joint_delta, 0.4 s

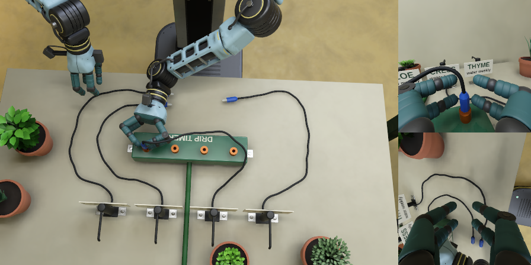R joints 44 67 -44 125 63 -88 -132, 466 -275 118, 34 0 -94, -94 0 -34, 26, tips 19 -21 131, 19 21 131, -19 21 131, -19 -20 131. L joints 77 -11 -123 60 -12 -68 -149, 636 -125 107, 98 -19 -1, -19 -98 -8, 22, tips 19 20 109, 19 -18 109, -19 -18 109, -19 18 109. Torso joints 720. Camera 862 32 1058, -28 -1 -96, -4 100 0

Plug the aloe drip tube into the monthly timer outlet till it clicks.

R500500500500500500500499t500500499i500500500m500500500r500500500 L500500500499500500500488t500493500i500506500m500506500r500494500
